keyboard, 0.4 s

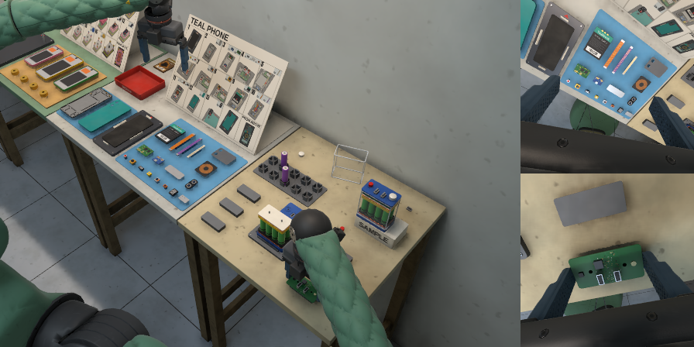R 106 1052 673, 0 100 0, 74 0 -68, 83. L -262 786 1217, 0 100 0, 93 0 -37, 110. Camera 1882, 0 71 70, 100 0 0

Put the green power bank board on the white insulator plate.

R> a11 r63 w25 x6
